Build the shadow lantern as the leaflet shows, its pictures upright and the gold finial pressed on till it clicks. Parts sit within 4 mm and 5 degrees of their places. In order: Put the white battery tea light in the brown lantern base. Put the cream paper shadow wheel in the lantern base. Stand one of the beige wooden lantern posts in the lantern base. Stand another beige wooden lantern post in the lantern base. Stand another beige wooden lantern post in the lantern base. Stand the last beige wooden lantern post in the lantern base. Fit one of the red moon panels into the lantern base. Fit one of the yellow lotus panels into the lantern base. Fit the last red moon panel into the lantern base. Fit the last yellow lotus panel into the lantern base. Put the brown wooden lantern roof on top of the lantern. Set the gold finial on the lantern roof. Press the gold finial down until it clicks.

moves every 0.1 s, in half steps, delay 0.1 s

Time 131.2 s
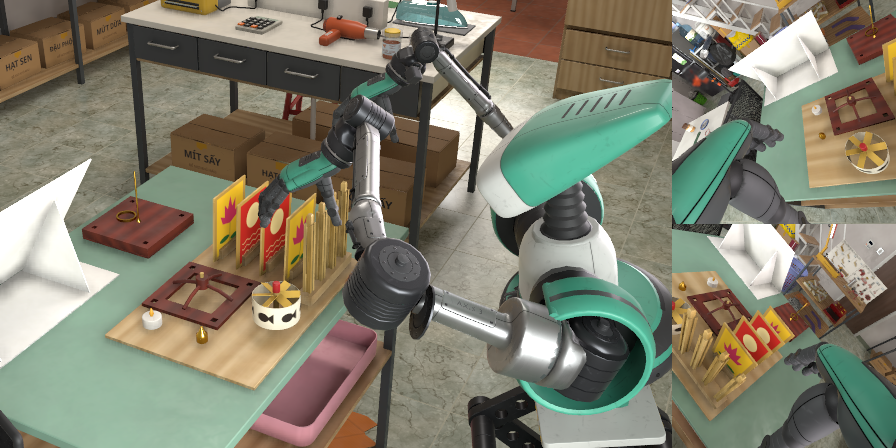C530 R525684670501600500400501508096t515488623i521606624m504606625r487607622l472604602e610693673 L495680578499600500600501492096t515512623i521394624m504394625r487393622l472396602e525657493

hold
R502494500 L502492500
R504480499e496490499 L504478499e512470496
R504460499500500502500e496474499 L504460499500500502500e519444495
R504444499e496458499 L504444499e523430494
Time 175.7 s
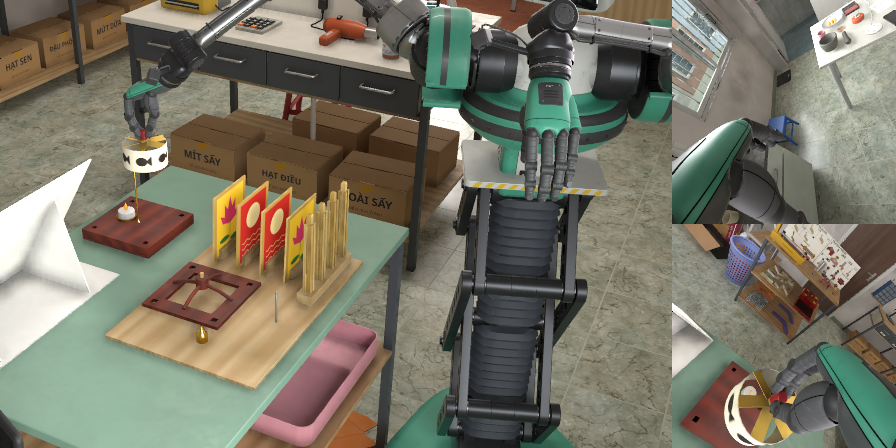C530 R405692686498600502408497539006t515537625i523556625m507558626r490543556l478542551e502604696 L578637540500600500508500600096t515512623i521394624m504394625r487393622l472396602e663606584

R477536522
R494528503
R502510500
hold
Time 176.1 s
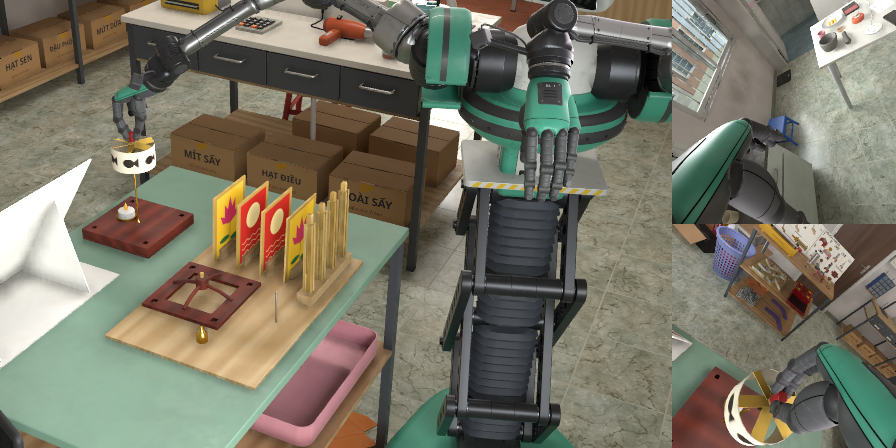C530 R399698693498600503409497542006t515537625i523556625m507558626r490543556l478542551e497611695 L578637540500600500508500600096t515512623i521394624m504394625r487393622l472396602e663606584

hold
R500516500
R498532498
R497540496
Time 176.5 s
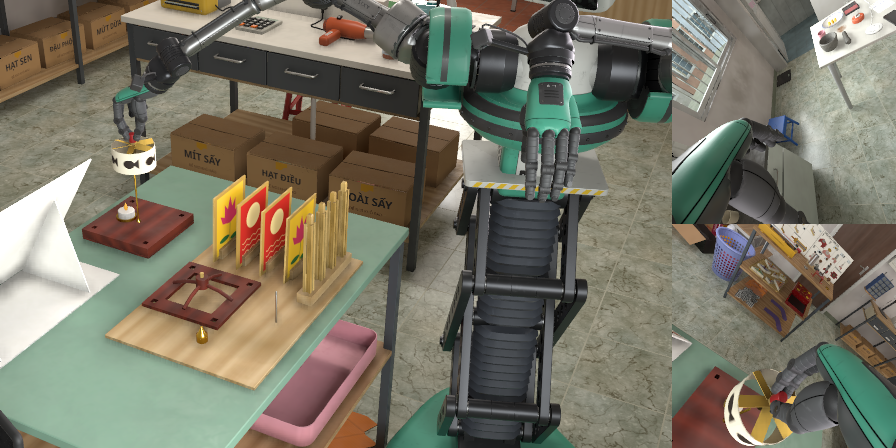C530 R399699693497600504410496542006t515537625i523556625m507558626r490543556l478542551e497611694 L579637540500600500508500600096t515512623i521394624m504394625r487393622l472396602e663606584

R497538496
R500530498
R500522498
R500516500
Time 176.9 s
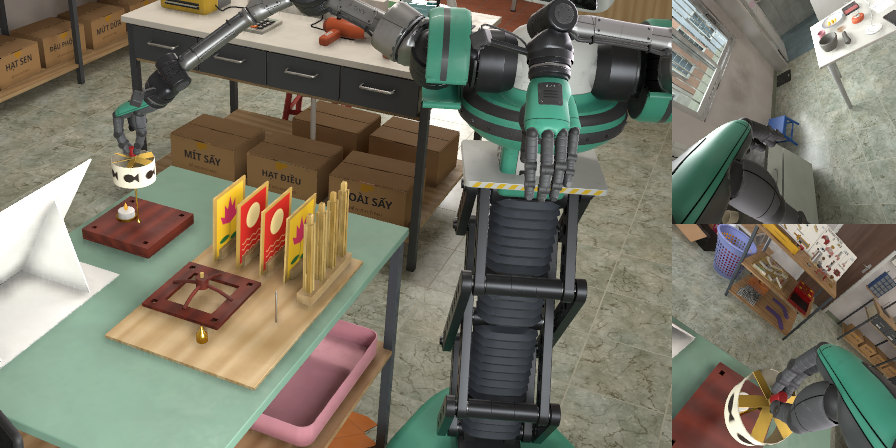C530 R399707692498600504409496542006t515537625i523556625m507558626r490543556l478542551e494615692 L578637540500600500508500600096t515512623i521394624m504394625r487393622l472396602e663606584

R500518500
hold
R500504500
hold
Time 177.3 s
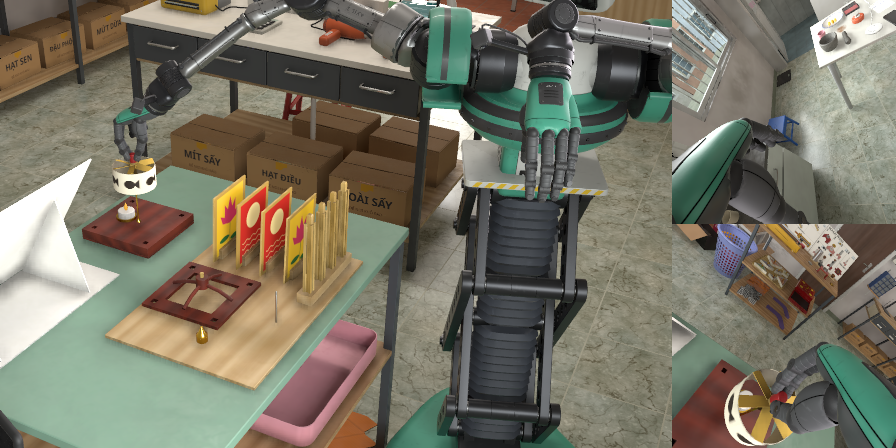C530 R399710692498600503409496542006t515537625i523556625m507558626r490543556l478542551e493616691 L578637540500600500508500600096t515512623i521394624m504394625r487393622l472396602e663606584

R502500500500500498500
hold
hold
R500510500
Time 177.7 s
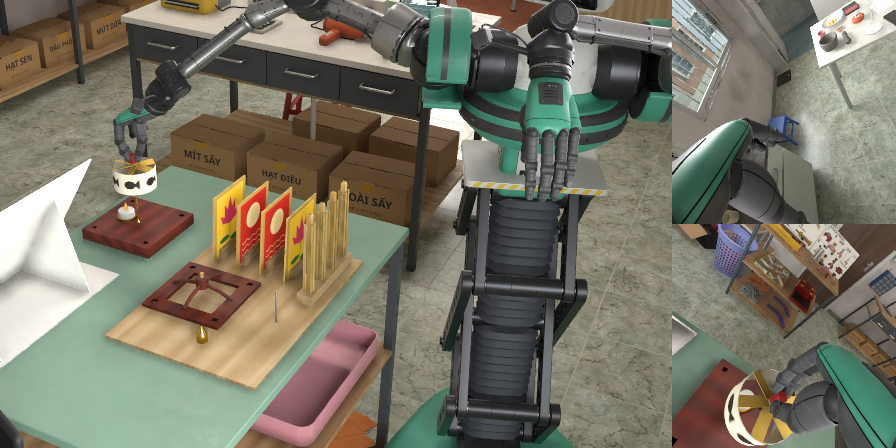C530 R399710692498600503409497542006t515537625i523556625m507558626r490543556l478542551e493617692 L578637540500600500508500600096t515512623i521394624m504394625r487393622l472396602e663606584

R500520500
R500526500
R500524500
R502516498500500502500
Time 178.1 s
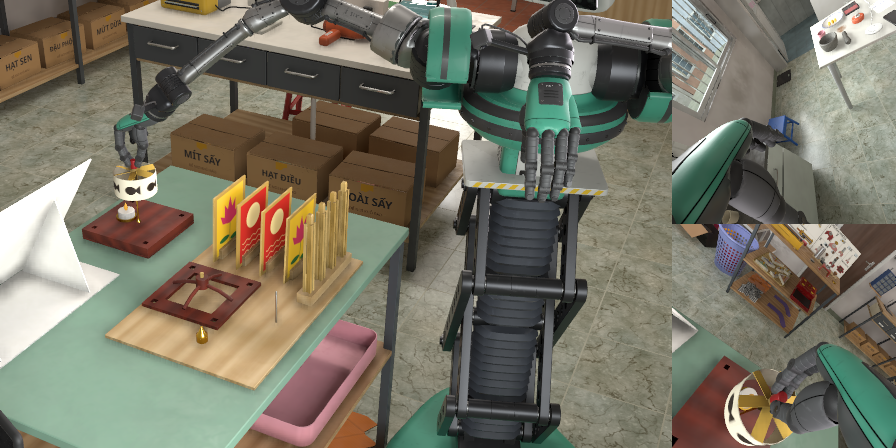C530 R399714692498600503409497542006t515537625i523556625m507558626r490543556l478542551e492618691 L578637540500600500508500600096t515512623i521394624m504394625r487393622l472396602e663606584

R502506500
hold
hold
Rt501513496i499495498m499491496
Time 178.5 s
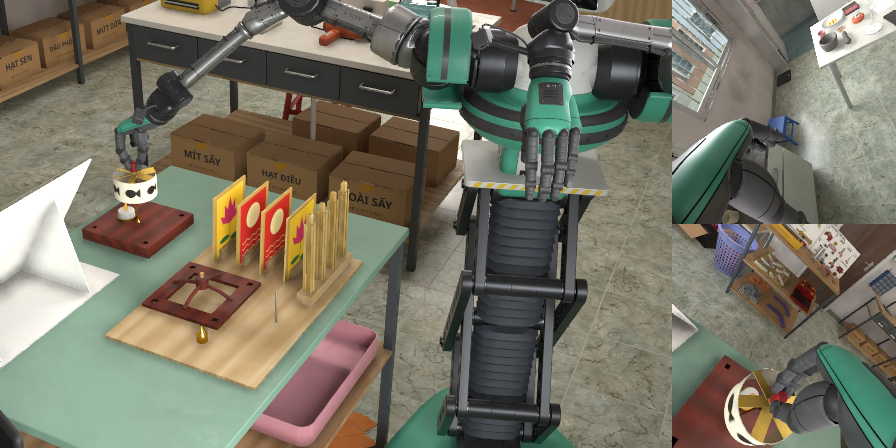C530 R399715692498600504409496542006t515537625i523556625m507558626r490543556l478542551e491619690 L579637540500600500508500600096t515512623i521394624m504394625r487393622l472396602e663606584

Rt500505499i500498500m499497499
Rt500499500i500501500m500501500
Rt500499500i500502500m500502500
Rt500498500i500502500m501502500
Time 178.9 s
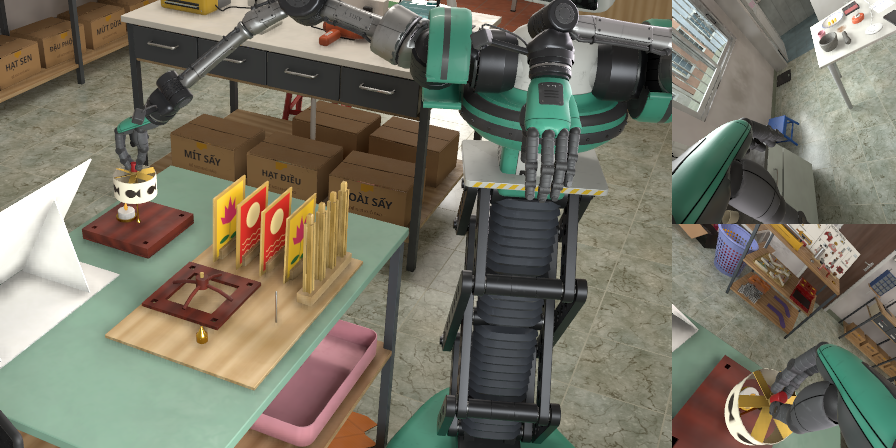C530 R399715692498600504409496542008t515535625i524557625m507559626r490543556l478542551e491619690 L578637540500600500508500600096t515512623i521394624m504394625r487393622l472396602e663606584

Rt500498500i500502500m500502500
Rt500494500i500506500m500505500r500499501l500499501
Rt500493499i500508500m500507499r500499502
Rt500495499i500506500m500505499r500498506l501498505
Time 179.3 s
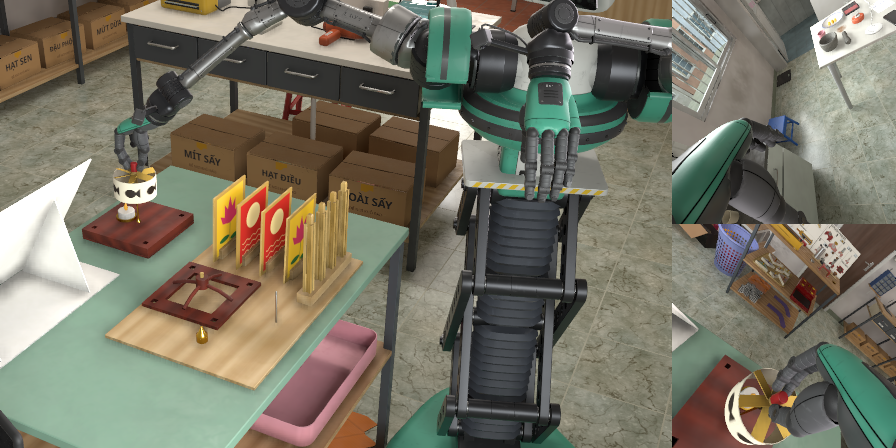C530 R399716692498600504409496542017t515531625i524562625m507564626r490542556l478541551e491619690 L578637540500600500508500600096t515512623i521394624m504394625r487393622l472396602e663606584

Rm499502500r500499504l500499503
R500496500r500499506l501499506
R500482500r500499505
R500464500l501499504
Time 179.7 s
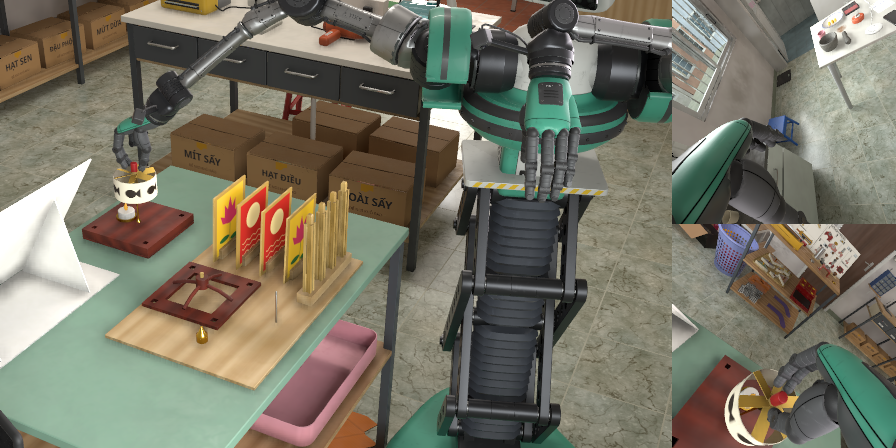C530 R399715692498600504409496542024t515527624i524566625m506567626r490541562l478540557e491619690 L578637540500600500508500600096t515512623i521394624m504394625r487393622l472396602e663606584

R500452500
R502452500r500500501
R502470500
R500488500
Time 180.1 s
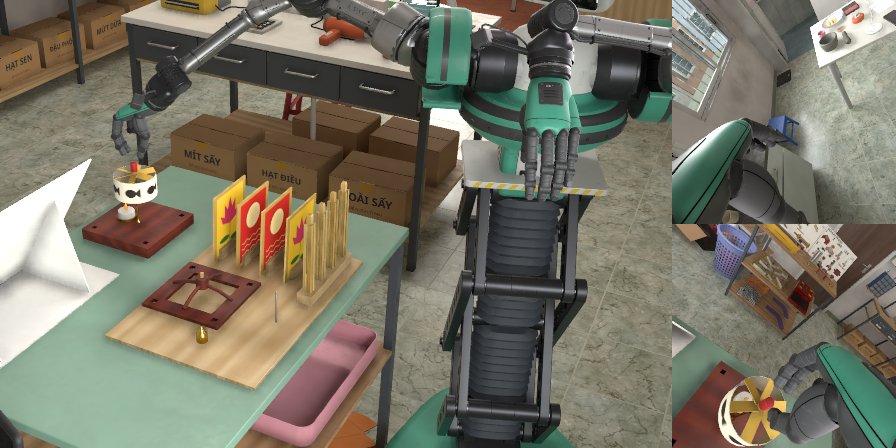C530 R399706692498600504410496542024t515527624i524566625m506567626r490540566l479539559e494615692 L578637540500600500508500600096t515512623i521394624m504394625r487393622l472396602e663606584

hold
hold
hold
B495503500
